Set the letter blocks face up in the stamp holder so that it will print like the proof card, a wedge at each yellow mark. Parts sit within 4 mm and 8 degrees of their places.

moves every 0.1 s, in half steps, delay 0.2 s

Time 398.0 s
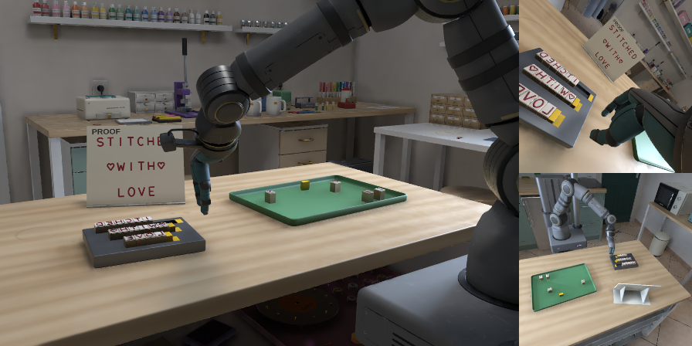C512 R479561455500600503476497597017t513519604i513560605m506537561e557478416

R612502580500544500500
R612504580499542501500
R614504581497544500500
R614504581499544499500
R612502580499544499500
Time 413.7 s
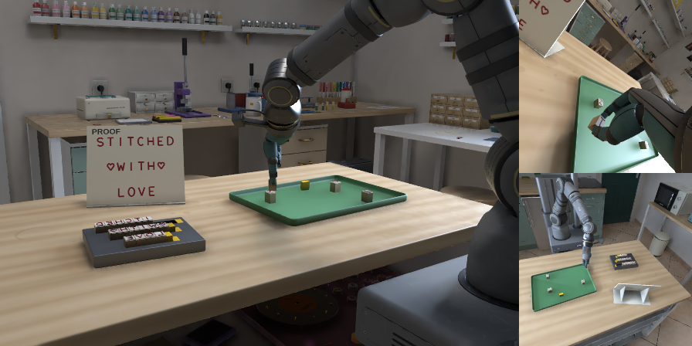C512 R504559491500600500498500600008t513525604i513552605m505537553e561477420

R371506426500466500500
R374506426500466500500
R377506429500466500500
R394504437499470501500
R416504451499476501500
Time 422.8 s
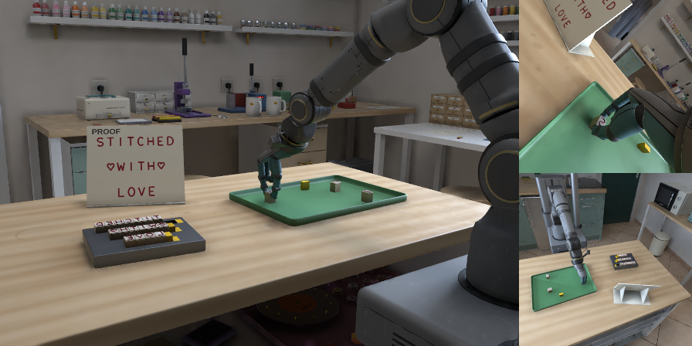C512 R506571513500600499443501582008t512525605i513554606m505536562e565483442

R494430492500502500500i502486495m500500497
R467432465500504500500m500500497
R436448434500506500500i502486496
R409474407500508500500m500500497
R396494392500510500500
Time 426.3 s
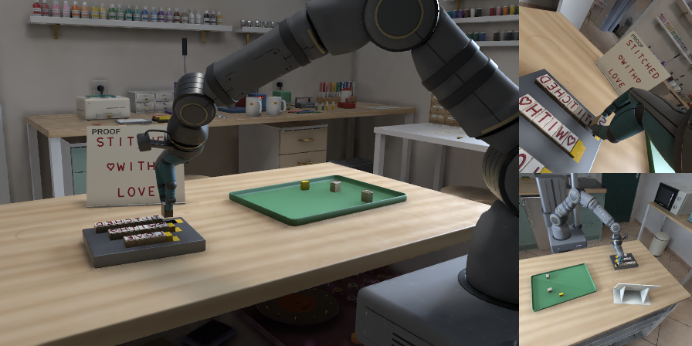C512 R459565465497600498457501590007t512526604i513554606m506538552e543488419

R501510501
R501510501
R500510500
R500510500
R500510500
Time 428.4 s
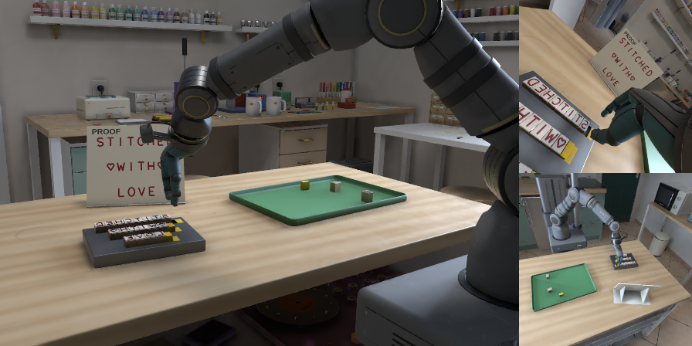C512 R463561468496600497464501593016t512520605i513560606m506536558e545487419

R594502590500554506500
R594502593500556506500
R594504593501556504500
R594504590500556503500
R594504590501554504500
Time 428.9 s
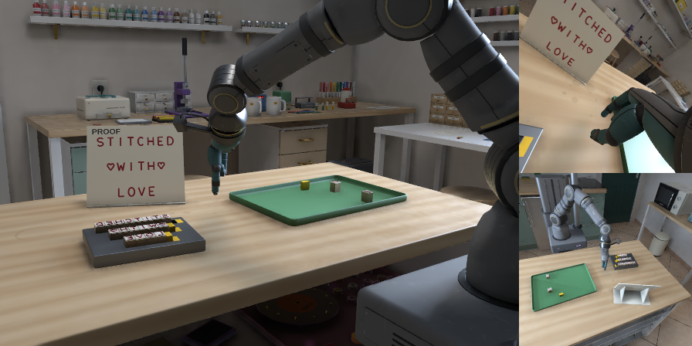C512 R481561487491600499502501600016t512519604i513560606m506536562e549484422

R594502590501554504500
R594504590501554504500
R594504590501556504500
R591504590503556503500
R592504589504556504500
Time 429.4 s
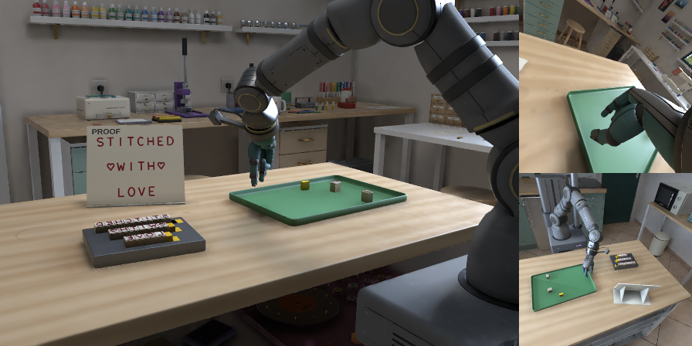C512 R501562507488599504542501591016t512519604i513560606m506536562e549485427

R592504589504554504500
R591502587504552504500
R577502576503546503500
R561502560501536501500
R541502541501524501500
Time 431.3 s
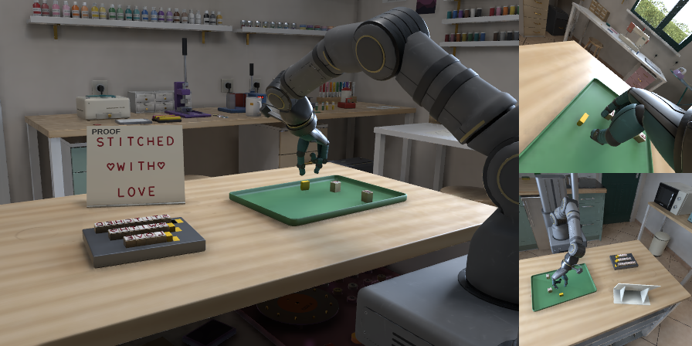C512 R529564534490598514585501553016t512519604i513560606m506536562e547496443

R496506516
R494512525
R493514530
R494522525
R496526518
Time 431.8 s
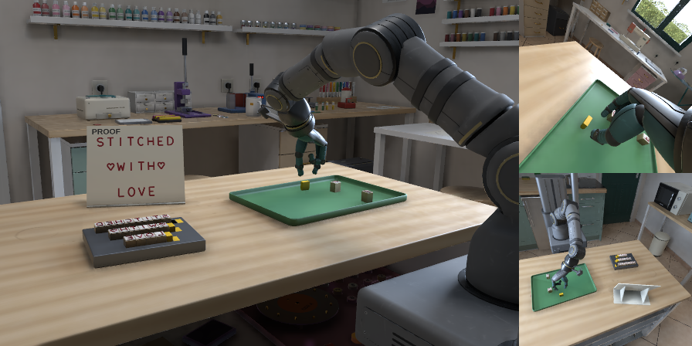C512 R528565536490599514585500553016t512519604i513560606m506536562e547498445

R499528510
R500524506
R499518501
R500512500
hold
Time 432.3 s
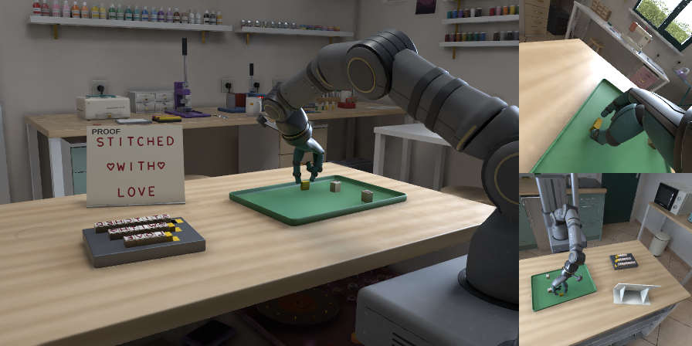C512 R527570540490599514585501553016t512519604i513560606m506536562e545503449

hold
hold
R501500501t501503500i500495500
Rt500505500i500493500
Ri500493499
Rt500505500i501492499
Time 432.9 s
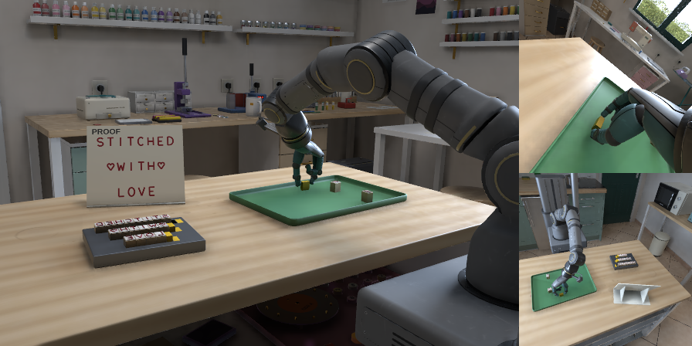C512 R527572539490598514585501553014t512521604i513557606m506536562e545504449

Rt501502500i501495500
Rt501505499i501494499
R500490500t501510497i501490496m500500498
R500476500t501514495i502487494m500500497
R500450500i502487495
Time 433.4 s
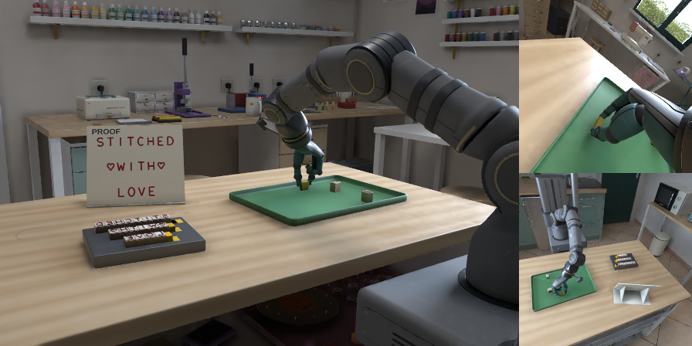C512 R527572540490598514585501553008t513523605i513552606m506536562e545504449

R496432493500498500500t501515496i502486496m500500497
R479432473500486500500m500500497
R456442448500470500500
R436466425500456500500m500500497
R425486411500448500500
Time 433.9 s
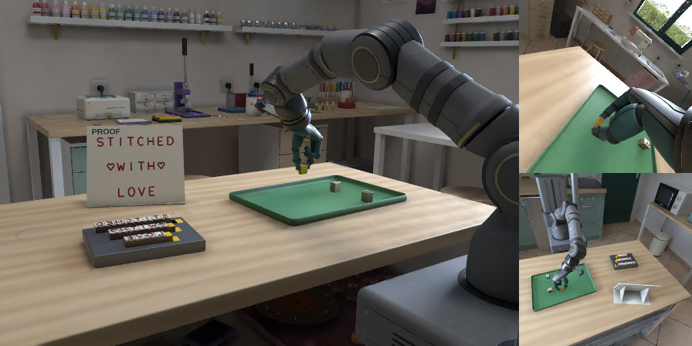C512 R525560537490598514582501557007t512525604i513551606m506536557e546500447

R419502406500444500500
R416506403499444501500m500500498
R416508403499444501500
R416506403499444501500
R417506404500444500500m500501499
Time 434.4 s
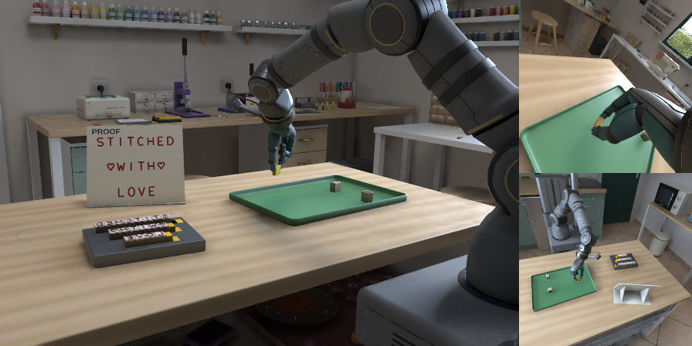C512 R508558518485598509554500584007t512525604i513551606m506537554e549488433

R416506406500444500500
R415506404499442499500
R415506404499442499500
R415506404500442500500
R415506404499444501500
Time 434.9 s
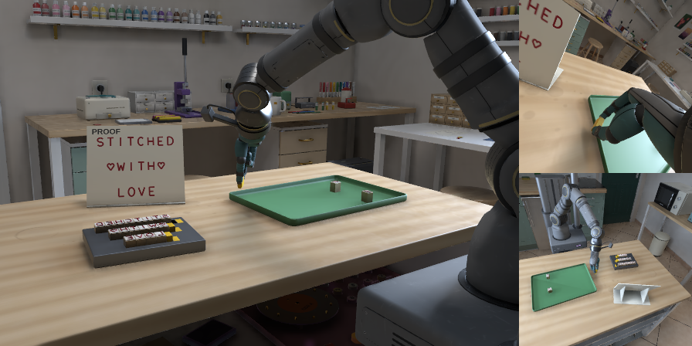C512 R489560496483598502514500599007t512525604i513551606m506537553e551483424

R416506406499444501500
R417506407499446501500
R430504420499452501500
R444504437500462500500
R463502458500474500500
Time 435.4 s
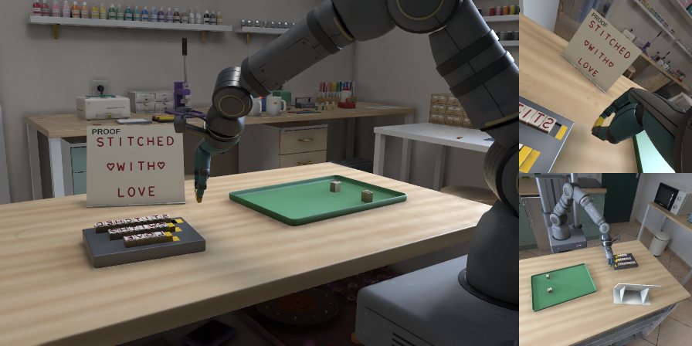C512 R471561475484599495472501596007t512525604i513551606m506537553e551482420

R476502473500484500500
R489500486499490501500
R494498494
R499498499
hold
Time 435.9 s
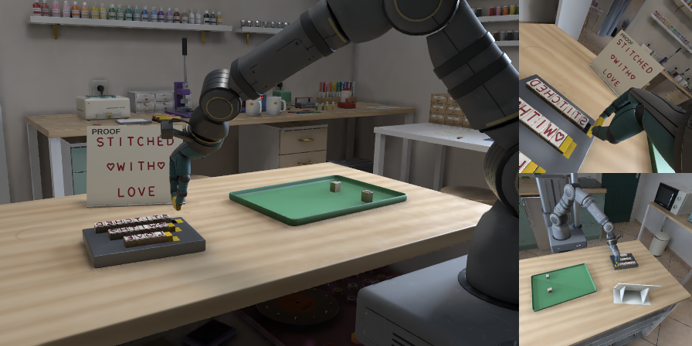C512 R464562467485599492457501590007t512525604i513551606m506537553e550483420

R500500500
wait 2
R501500501506500503500
R500502500511500508500
R499510499518500513500
R497518497520500514500
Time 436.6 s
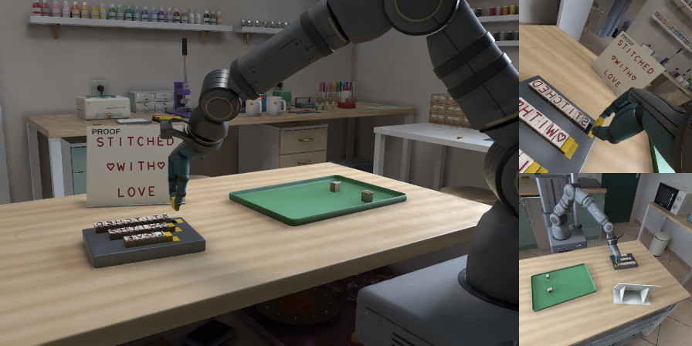C512 R463562467484598492457500590007t512525604i513551606m506537553e550483420

R500522497
R499520499506500506500
R500514500
R501510501
hold
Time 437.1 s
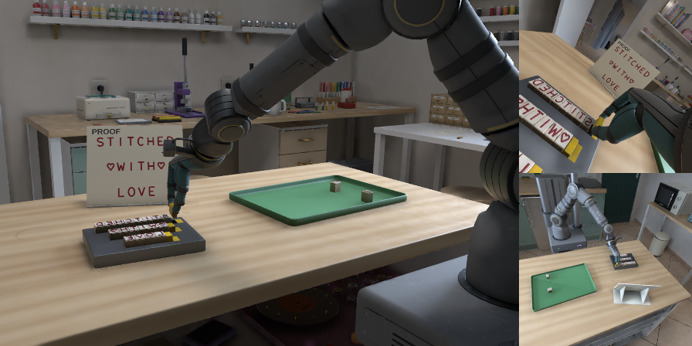C512 R462565466477597503457487589007t512525604i513551606m506537553e548484413

R501502501
hold
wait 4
R501498504
hold
hold
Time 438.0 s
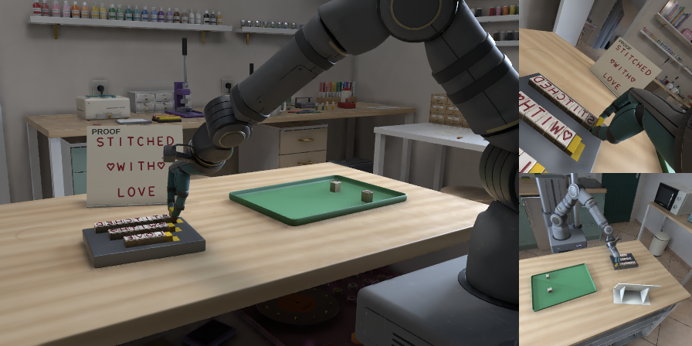C512 R462567466477597503457487589007t512525604i513551606m506537553e547484412

hold
R501500501
R503502500
R501506499500502500500
R503506497
R503504494
R503504497
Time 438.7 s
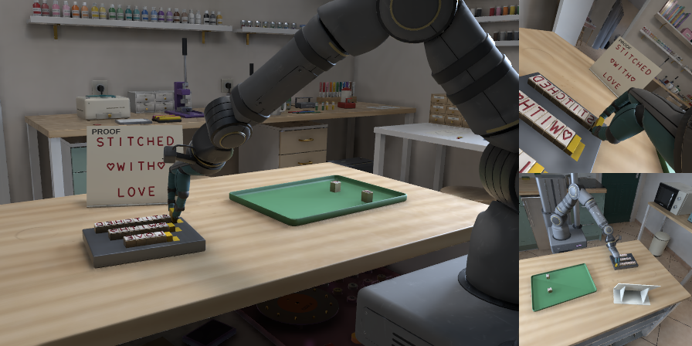C512 R462567466476597503458487590007t512525604i513551606m506537553e546484412

R501504499497500497500
R500506503491500494500
R497506506489500492500
R497506506489500492500
R497504506491500492500
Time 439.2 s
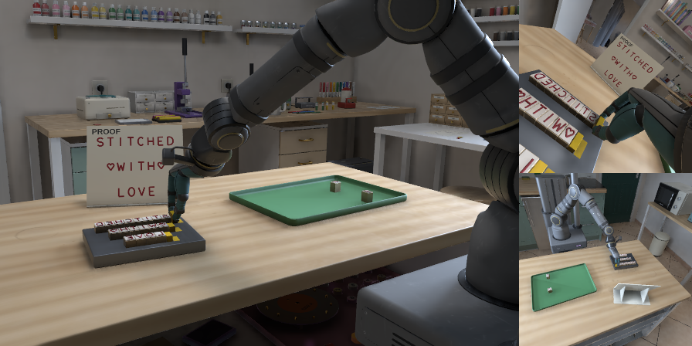C512 R462569466478598501458490590007t512525604i513552606m506537553e546485413

R500502503494500494500
R500498503
hold
hold
hold
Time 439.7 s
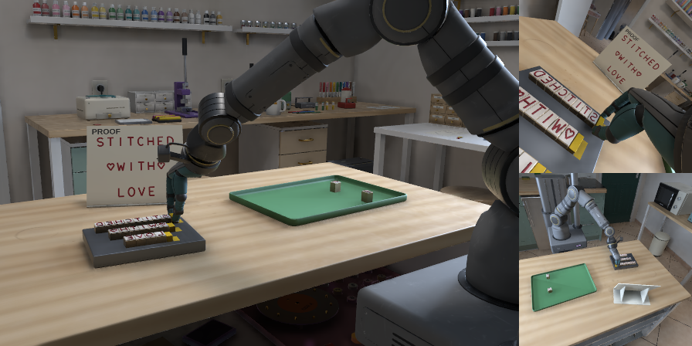C512 R462570467483598496458496590007t512525604i513552606m506537553e546485418

R501500501t501507498i501492497
Rt501500500i500499500
R501502501t500499500i500501500
R501498501t500499500i500502500
R501490501t500498500i500502500
R503476500t500497500i500503500
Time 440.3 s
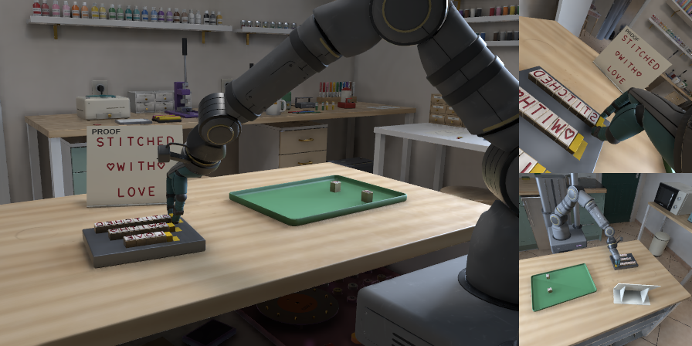C512 R462570467483598496457496590010t513523605i513553606m506537553e546485418

R508454497499500499500t500492500i500509499m500500502
R520436491499500496500t500494500i500507499m500499506
R549428478501500490500t500497500m499498506
R579432463503500483500i500501500m499499506
R599438454504498479500m499500504
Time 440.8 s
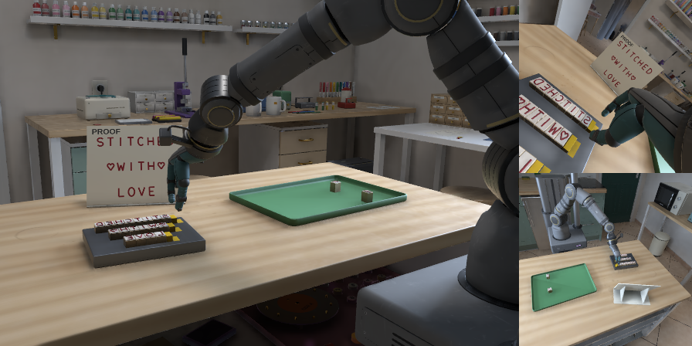C512 R464562466484599496457497590019t513517605i513561605m506537557e549483418

R599446454504498479500m500501503
R580460464503500483500i500499500
R559472474501500487500
R535484484501500490500
R521490493
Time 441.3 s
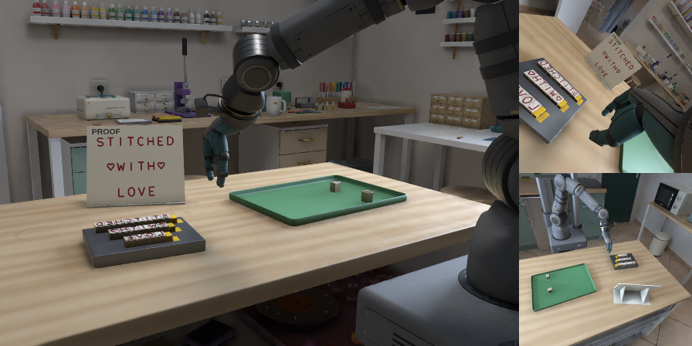C512 R483550457497600499457500590019t513517605i513562605m505536562e566474414

R511496497
hold
hold
hold
hold
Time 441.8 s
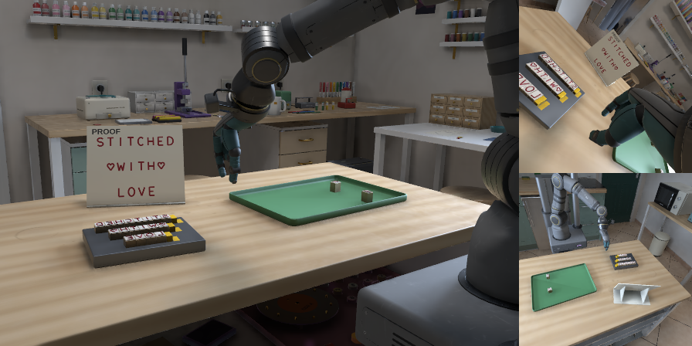C512 R487548455500600499457501590019t513517605i513561605m505537562e571472413

hold
hold
hold
hold
hold
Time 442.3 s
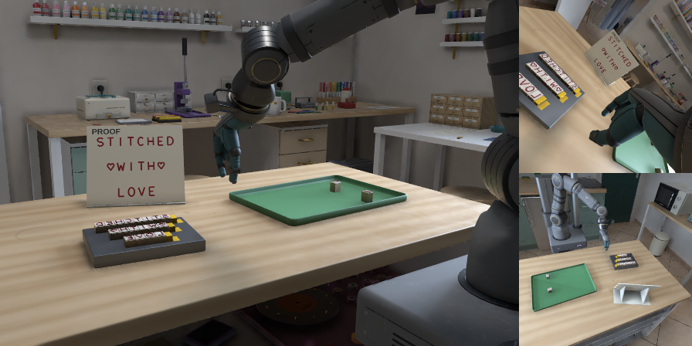C512 R487548455500600499457501590019t513517605i513561605m505537562e571472413

hold
hold
hold
hold
hold
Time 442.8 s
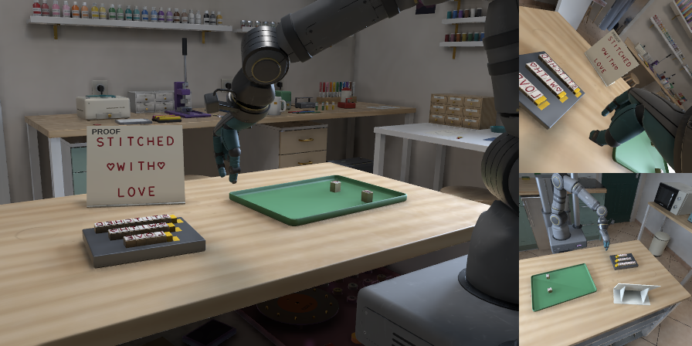C512 R487548455500600499457501590019t513517605i513561605m505537562e571472413

done
